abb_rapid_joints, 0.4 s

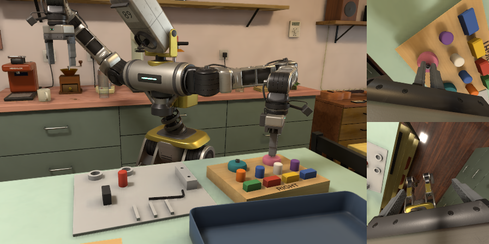R joints 154 38 -120 98 138 -99 50, 359 -185 323, 0 0 -100, 0 -100 0, 110. L joints 82 137 -81 127 -83 89 92, 130 506 76, 0 0 -100, 98 20 0, 12. Torso joints 361. Base. Camera 1003 766 408, -80 -54 -27, -56 83 1
T_ROB_R: MoveAbsJ [153.9,38.2,-120.2,97.5,138.1,-99.3,49.9], vmax, fine, tool0;
T_ROB_R: g_MoveTo 110.0;
T_ROB_L: MoveAbsJ [82.1,136.8,-81.0,127.2,-83.3,89.2,92.1], vmax, fine, tool0;
T_ROB_L: g_MoveTo 11.7;
Set_torso [361.3];
Set_base [0.0,0.0,0.0];

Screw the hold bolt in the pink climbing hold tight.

T_ROB_R: MoveAbsJ [154.1,38.0,-120.1,97.2,138.3,-99.7,49.8], vmax, fine, tool0;
T_ROB_L: MoveAbsJ [83.8,136.9,-81.1,127.2,-83.4,90.8,41.9], vmax, fine, tool0;
T_ROB_L: g_MoveTo 0.0;
Set_torso [359.1];
